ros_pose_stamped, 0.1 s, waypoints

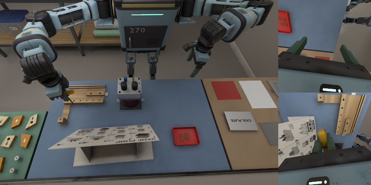R 549 -399 1087, 0 0 -100, -97 -23 0, 15. L 401 216 1096, 0 -8 -100, -99 11 0, 104. Base. Camera 880 -94 1643, -52 5 -85, 6 100 2
right_pose: {position: {x: 0.5489, y: -0.3990, z: 1.0867}, orientation: {x: -0.783, y: 0.622, z: 0.002, w: 0.001}}
right_gripper: {position: 0.0149}
left_pose: {position: {x: 0.4007, y: 0.2156, z: 1.0959}, orientation: {x: 0.668, y: -0.743, z: 0.030, w: 0.030}}
left_gripper: {position: 0.1040}
base: {forward: 0.0000, left: 0.0000, turn_left: 0.000}

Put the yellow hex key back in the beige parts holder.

right_pose: {position: {x: 0.5593, y: -0.4756, z: 1.0313}, orientation: {x: -0.730, y: 0.683, z: -0.002, w: -0.003}}
right_gripper: {position: 0.0001}
left_pose: {position: {x: 0.4006, y: 0.2152, z: 1.0962}, orientation: {x: 0.668, y: -0.743, z: 0.029, w: 0.027}}
base: {forward: 0.0002, left: -0.0001, turn_left: 0.000}
